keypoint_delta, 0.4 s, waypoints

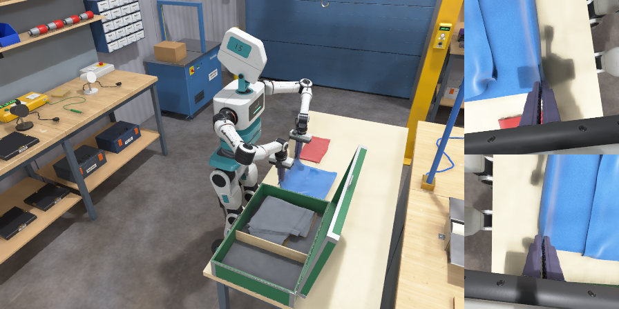R 233 1252 1548, 6 99 13, 86 1 -51, 4. L 357 1253 1762, -9 99 -12, -86 -2 51, 4. Base. Camera 1319, -2 57 82, 100 4 0

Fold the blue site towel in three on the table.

R517477490507501496499500500 L516477490509501497501500501 B500500500
